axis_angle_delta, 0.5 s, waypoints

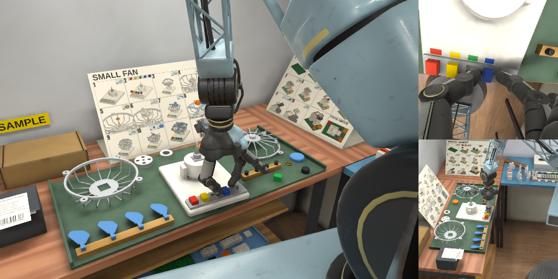R 607 -36 63, 4 -10 -99, 31 -95 11, 24, tips 0 -24 176, 30 118 162, 0 23 178, -30 116 164. Camera -49 235 566, 84 -29 -46, -32 -95 1

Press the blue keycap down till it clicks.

position: 0.0 0.0 0.7; gripper: 2.4; thumb: 0.0 0.0 0.0; index: 0.0 0.6 -0.5; middle: 0.0 0.1 0.0; ring: 0.0 0.8 -0.8
